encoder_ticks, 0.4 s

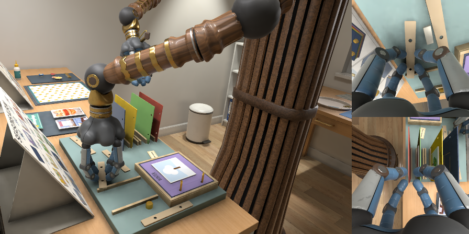R joints 94 68 -127 120 81 -51 69, 426 -265 226, 6 57 -82, 73 -59 -36, 25, tips 0 -23 178, 23 0 178, 0 22 179, -22 0 179. L joints 9 53 -95 50 58 -66 76, 712 17 46, 2 7 -100, -91 -41 -5, 32, tips 0 26 180, 25 0 180, 1 -25 179, -27 0 179. Torso joints 619. Base. Camera 979 675 531, -58 -72 -38, -80 59 10
3119,2816,607,3415,2975,1468,2833,25,0,-23,178,23,0,178,0,22,179,-22,0,179,2145,2654,969,2620,2712,1292,2912,32,0,26,180,25,0,180,1,-25,179,-27,0,179,619,0,0,2048

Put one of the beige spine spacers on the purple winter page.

3120,2816,607,3416,2974,1469,2833,25,0,-23,178,23,0,179,0,22,179,-22,0,179,2168,2662,967,2664,2706,1270,2919,20,0,21,177,21,0,177,0,-18,177,-21,0,176,619,0,0,2048
